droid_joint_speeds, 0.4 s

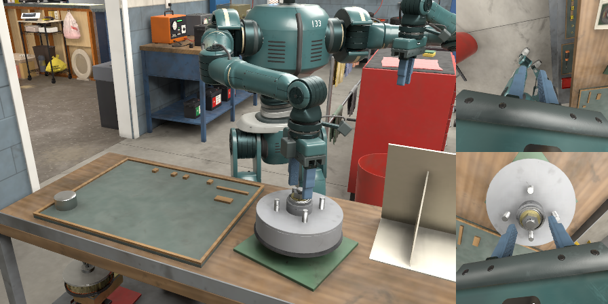R joints 85 14 -86 46 -95 89 115, 620 -141 1025, 0 0 -100, 99 13 0, 57. L joints 89 72 -63 134 -71 109 98, 300 271 1169, 0 0 -100, 54 -84 0, 22. Torso joints 490. Base. Camera 1386 -431 1444, -91 16 -39, 17 99 0

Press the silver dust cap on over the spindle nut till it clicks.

[-0.01, 0.65, 0.03, 0.79, 0.02, 0.06, 0.13, 0.37, 0.00, 0.01, 0.00, 0.00, 0.00, 0.00, -0.01, 0.80, 0.000, 0.000, 0.000, 0.000]
